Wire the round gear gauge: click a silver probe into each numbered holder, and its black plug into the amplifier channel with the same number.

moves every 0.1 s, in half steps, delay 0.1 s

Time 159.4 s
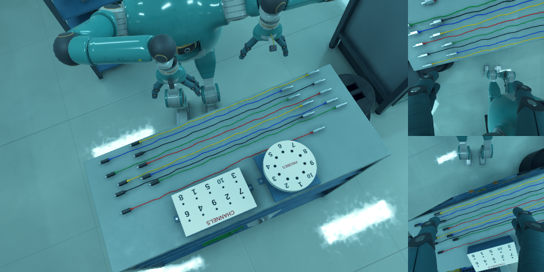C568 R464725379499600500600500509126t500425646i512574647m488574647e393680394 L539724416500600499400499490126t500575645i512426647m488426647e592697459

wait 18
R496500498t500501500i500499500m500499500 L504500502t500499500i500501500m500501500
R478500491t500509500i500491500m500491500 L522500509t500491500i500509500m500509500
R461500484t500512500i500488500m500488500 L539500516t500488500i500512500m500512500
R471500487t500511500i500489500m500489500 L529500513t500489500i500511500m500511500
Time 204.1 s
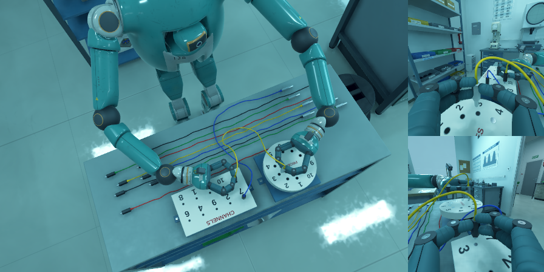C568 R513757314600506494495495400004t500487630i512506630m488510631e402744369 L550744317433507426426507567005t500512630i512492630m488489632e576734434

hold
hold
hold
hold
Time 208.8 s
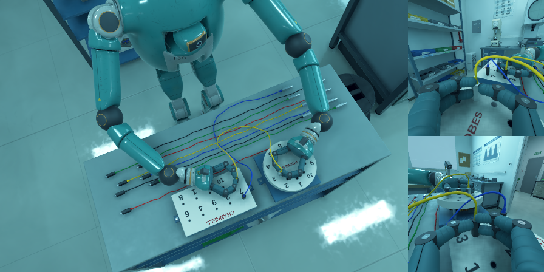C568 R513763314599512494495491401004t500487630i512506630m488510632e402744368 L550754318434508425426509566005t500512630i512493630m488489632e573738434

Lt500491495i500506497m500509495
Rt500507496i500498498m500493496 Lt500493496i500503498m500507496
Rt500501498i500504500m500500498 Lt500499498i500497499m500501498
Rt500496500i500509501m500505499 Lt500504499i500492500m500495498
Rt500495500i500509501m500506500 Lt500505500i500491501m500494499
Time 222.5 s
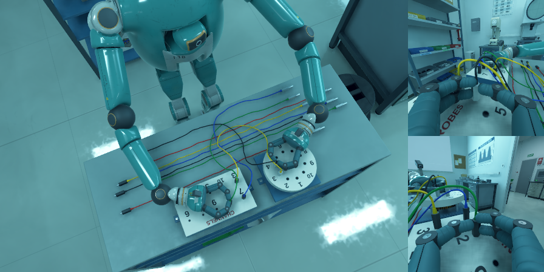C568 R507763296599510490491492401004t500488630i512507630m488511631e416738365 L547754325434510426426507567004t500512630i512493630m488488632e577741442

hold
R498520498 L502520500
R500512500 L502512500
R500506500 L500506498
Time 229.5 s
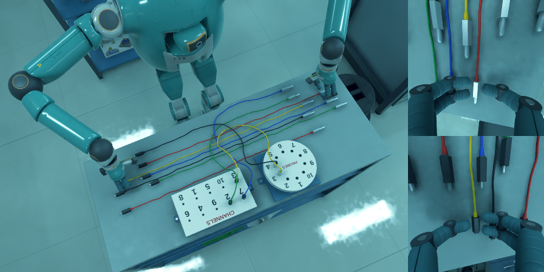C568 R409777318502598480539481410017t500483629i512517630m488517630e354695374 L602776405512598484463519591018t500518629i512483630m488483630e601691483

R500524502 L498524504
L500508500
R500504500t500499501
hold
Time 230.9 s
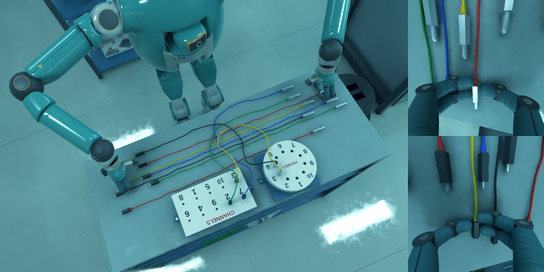C568 R409780318502598480539481410007t500486629i512509630m488512631e354696374 L602779405512598484463519591009t500514628i512489630m488488630e601692483

Rt500503499m500497499
R500502498i500499499m500497499 Lm500503499
Rt500503499i500498499 L500502500i500502499
hold
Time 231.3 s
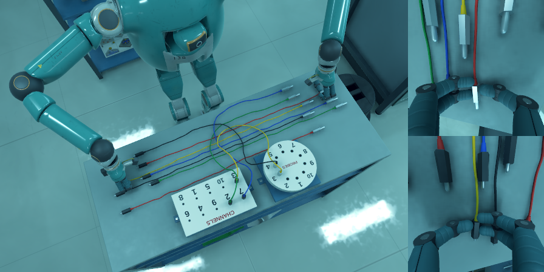C568 R409780318502598480539481410007t500487628i512510630m488511631e354696374 L602779405512598484463519591008t500513628i512489630m488488630e601692483

R500504500
hold
R500502500 L500504498
hold
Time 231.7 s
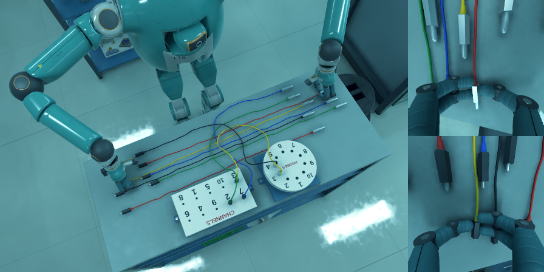C568 R409780318502598480539481410007t500487628i512510630m488511631e354696374 L602779405512598484463519591007t500513628i512490630m488488630e601693482

L500502500t500498500
hold
hold
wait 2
R500492500 L500492498
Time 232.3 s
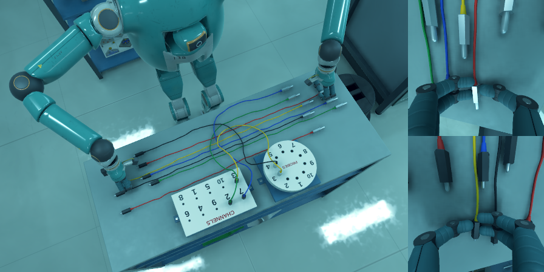C568 R409780318502598480539481410006t500487628i512510630m488511631e354696374 L602779405512598484463519591007t500513628i512490630m488488630e601692482

R502480500502502498500 L500480498498500502500
R506460498503502488500 L498460494493500510500i500502499m500503499
R514446497505502478500t500503499m500496499 L493444488489498519500t500497499i500503499m500504499
R526442497506502470500t500504498i500497498m500496498 L487438479485496525500t500496498
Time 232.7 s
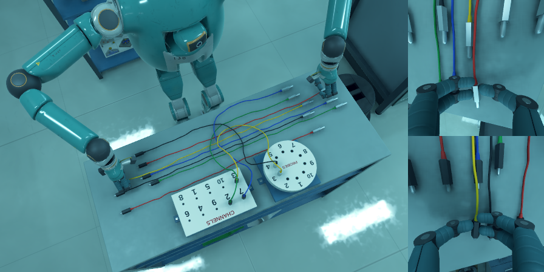C568 R411772318510598482536479409006t500487629i512509630m488511631e352692376 L601771404505598480461521590007t500513629i512490630m488489631e600688485

R540448496508504466500m500495498 L480442469483496529500i500503499m500505498
R550458493510504465500t500505497i500496498 L474446459482496531500t500495498i500504499
R558466493510504465500t500506497m500494497 L467450452482496531500t500494497i500504498m500506497
R562468493508504466500i500496498 L467454450482496531500i500505498
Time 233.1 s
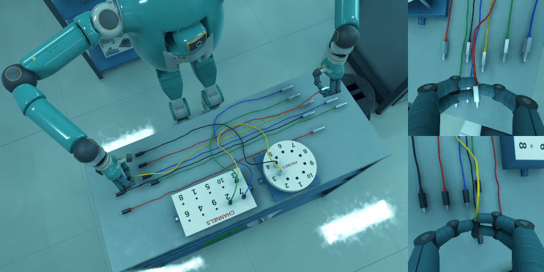C568 R422763317535593488528477407006t500487629i512509630m488511631e351691376 L595759395485593467453523585006t500513629i512491630m488489631e600685486

R560468493508504466500t500507497i500495498m500493497 L467454452482496531500t500493496m500507497
R562468493508504466500t500507496 L465454452481496529500t500492496
R562468493508504464500t500508496i500494497m500492496 L465454452481496529500i500505497m500508496
R560470495508504466500t500509495m500491496 L465456452482496531500t500491495i500506497
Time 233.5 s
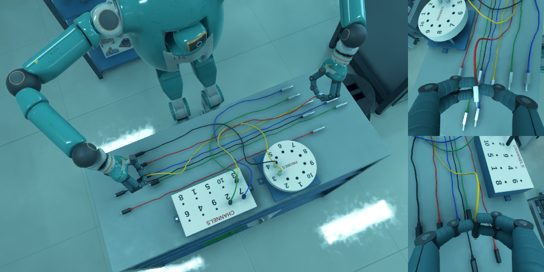C568 R436755315558581492519477405005t500488629i512508630m488511631e353695374 L587748384466582454446523581005t500512630i512492630m488489631e600687484

R562472495508504466500e511520489 L465456450480496531500
R562474493508504464500t500510494i500493496m500490495 L465462448482496531500t500490494i500507496m500510495
R566478493508504464500 L461468446481498529500
R572486492508504466500 L457478440481496529500e502536468
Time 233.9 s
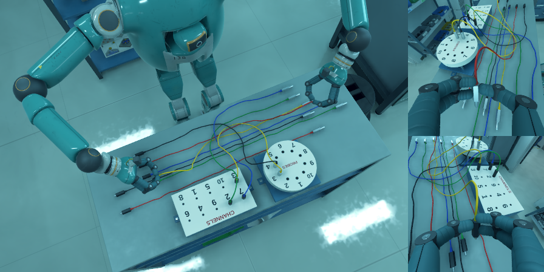C568 R450749314577564494510479403004t500488630i512507630m488511631e356702372 L578739372450565442439521576005t500512630i512492630m488489631e601693480

R582492492508504466500t500512493i500492496m500489494 L453488436482496531500e500544464
R588500492508504466500 L452496432482496531500
R590502491508504466500 L450502428479496529500
R590508491510504465500 L446508427479496529500
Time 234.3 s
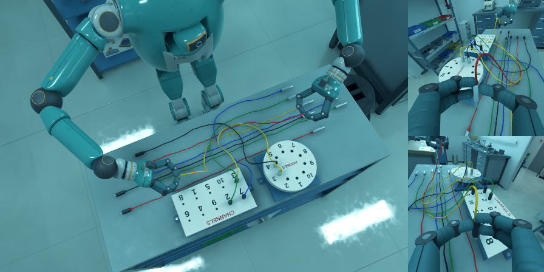C568 R470748312590542496503484401004t500488630i512507630m488511631e365716368 L568737357439543433433517572005t500512630i512492630m488489631e600705471

R590506491508504466500 L446508429482496531500e475592449
R592506491508504464500 L446508429482496531500e465598448
R590508491508504466500 L446510431481496529500e453600446
R580520494507504474500 L451520438485496523500e451586448
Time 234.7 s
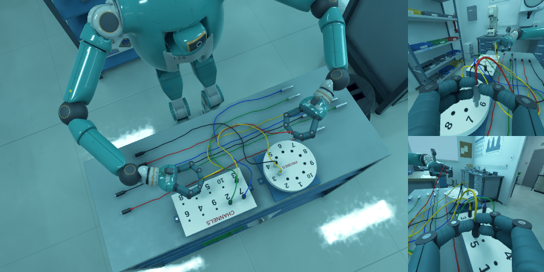C568 R490749310598518495497491400004t500488630i512507630m488511631e381733366 L556738342434519428428510569005t500512630i512492630m488489631e593726459

R568530497505504480500 L457530448489496517500
R550538497503502488500e563552515 L468538464494498508500
R530536498e545534512 L481534479498500504500
R514522499500502498500e520516507 L492522490
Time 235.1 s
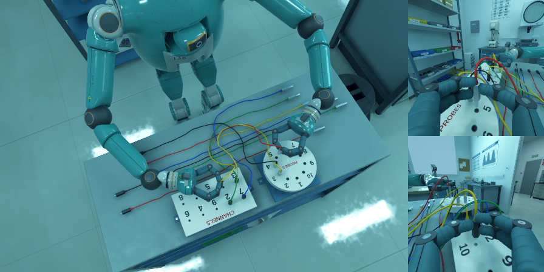C568 R501756309600508494495494400004t500488630i512507630m488511631e395743369 L549745333433509426426508567005t500512630i512492630m488489631e585737451

R504508500
hold
hold
hold
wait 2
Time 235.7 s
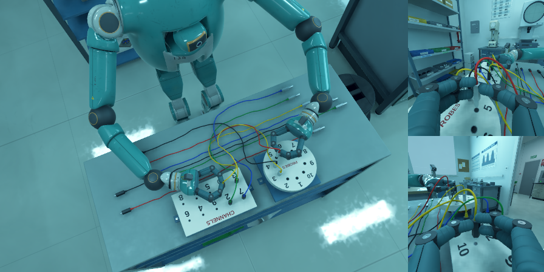C568 R502757309600507494494494400004t500488630i512506630m488511631e395744369 L549746333433509426426507567005t500512630i512492630m488489631e584737451

hold
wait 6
R500508502498500504500 L498506500498500500500
R500514502498500506500 L498514502496500500500
R502514500 L500516502
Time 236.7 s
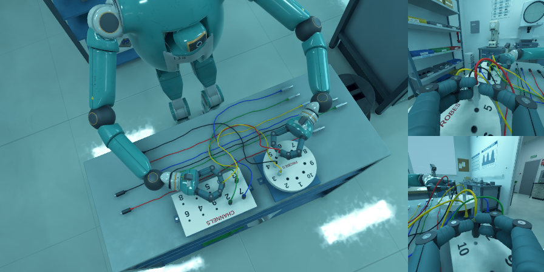C568 R502758310599509494494493400004t500488630i512506630m488511631e395744369 L549747333433509426426508567005t500512630i512492630m488489631e583739451

R502510498500500502500 L500510500
R500510500 L500510500
R500510500 L500514500
R500514500 L500516500
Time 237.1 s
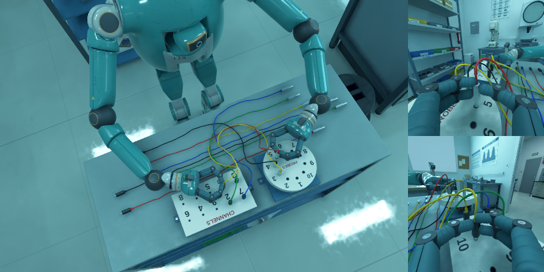C568 R502760309599510494494493400004t500488630i512506630m488511631e396744369 L549750333433508426426509567005t500512630i512492630m488489631e582740451

R498516500 L500516500
R498520500 L502522500t500489493i500508496m500511494
R498522500 L502526502t500488493m500512494
R498524500 L500522500
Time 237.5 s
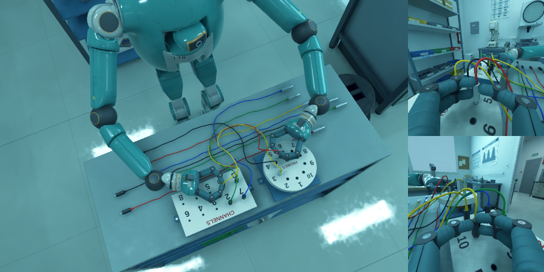C568 R502761310599510494494493400004t500488630i512507630m488511631e397745370 L549752333433508426426509567005t500512630i512493630m488489631e581742450

R498528500 L500526500t500488492
R498532498 L502532500
R498530498t500512492i500492495m500487493 L502536500
R498528500
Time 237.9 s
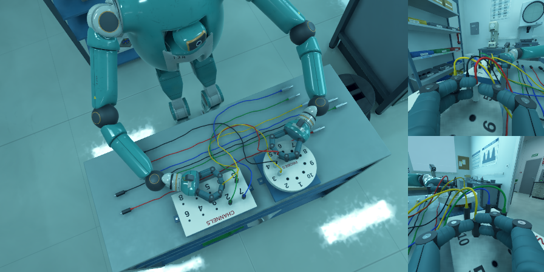C568 R502763310599509494494493400004t500488630i512507630m488511631e398745370 L549754333433507426426509567004t500512630i512492630m488489632e580743450

R498526500
R498520500 L502518500
R500512500 L500510500
R500506500 L500504500
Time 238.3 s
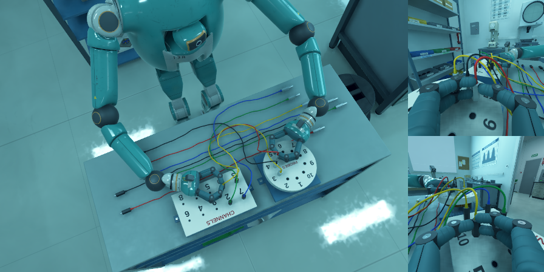C568 R502763310599510494494493400004t500488630i512507630m488511631e397745370 L549754333433507426426509567004t500512630i512492630m488489632e580743450

R500500500 L500500498
L500498498
R500500500
Lt500489493m500511494
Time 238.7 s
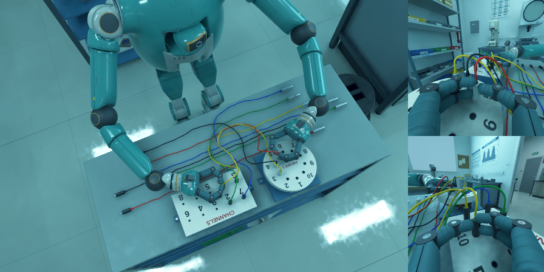C568 R502763310599511494494493400004t500488630i512506630m488511631e396745370 L549754333433508426426508567004t500512630i512492630m488489632e581743450

Lt500491495i500506497m500510495
Lm500509495
Rt500508494i500496497m500492495 Lt500495496i500503498m500506496
Rt500500498i500504500m500499498 Lt500501498i500496499m500499498
Rt500495499i500509500m500505499 Lt500505499i500492500m500495499
Rt500494500i500510501m500506500 Lt500505499i500491500m500494499
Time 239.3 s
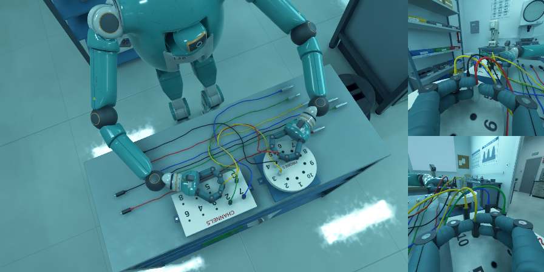C568 R502762309599510494494493400007t500487629i512510630m488512630e397745370 L549753333433508426426509567008t500514629i512489630m488488630e581742450

Ri500508501m500506500 Lt500505501
Ri500503500m500503500 Lt500502500i500497500m500498500
Ri500501500m500501500
hold
